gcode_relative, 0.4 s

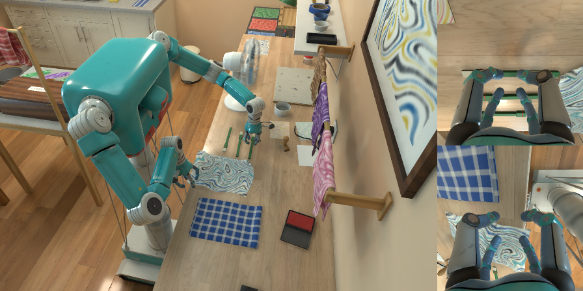R 265 -98 986, 26 1 -96, -69 71 -18, 49, tips 0 -31 123, 31 0 123, 0 31 123, -32 0 123. L 485 255 951, 0 0 -100, 72 -69 0, 34, tips 0 24 123, 23 0 123, 0 -23 123, -23 0 123. Base. Camera 582 -909 2011, -16 71 -69, 98 22 -1

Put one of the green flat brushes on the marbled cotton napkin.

T2 G91 G1 X-0.9 Y-0.1 Z-24.1 A0.0 B0.0 C0.0 S27.3
T2 M100 (thumb) 0.0 -0.9 0.0
T2 M100 (index) -1.3 0.0 0.2
T2 M100 (middle) 0.0 1.1 0.0
T2 M100 (ring) 1.1 0.0 0.0
